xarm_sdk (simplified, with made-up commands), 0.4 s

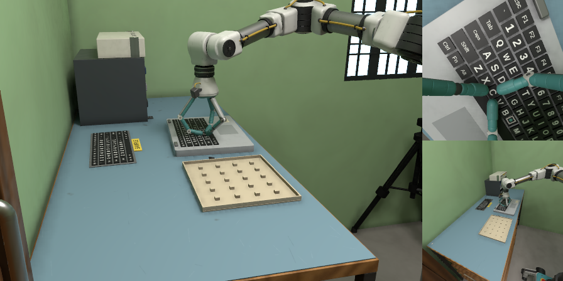R 579 -439 2, 0 1 -100, 50 -87 0, 14, tips 0 -13 166, 12 6 167, -12 7 168. Base. Camera 796 733 415, -19 -93 -33, -98 20 0
arm.set_servo_cartesian([578.8, -438.7, 2.1, -179.7, -0.2, 29.7])
arm.set_gripper_position(69)
arm.move_thumb(0.0, -12.9, 166.1)
arm.move_index(11.9, 6.1, 166.8)
arm.move_middle(-12.4, 7.0, 167.5)
base.move(0.0, 0.0, 0.0)

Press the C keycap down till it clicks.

arm.set_servo_cartesian([578.3, -438.2, 7.1, -179.8, -0.2, 29.7])
arm.set_gripper_position(98)
arm.move_thumb(0.0, -16.0, 166.6)
arm.move_index(14.2, 7.6, 167.3)
arm.move_middle(-14.6, 8.2, 167.5)
base.move(0.1, 0.0, 0.0)
